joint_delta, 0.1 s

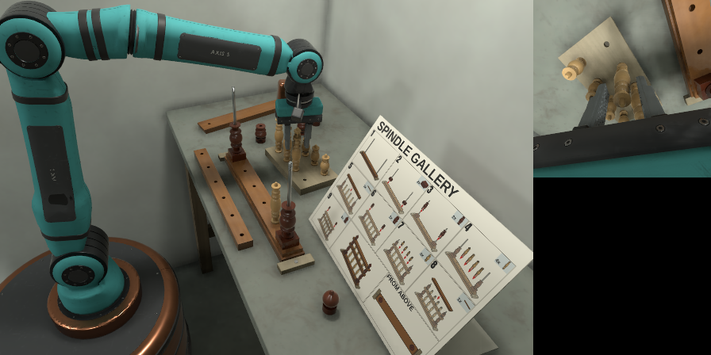R joints -3 2 103 0 75 -82, 666 35 108, 0 0 -100, -100 7 0, 39. Camera 413 -864 718, 15 78 -61, 98 -19 0

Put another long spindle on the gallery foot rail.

R500500500500500500461
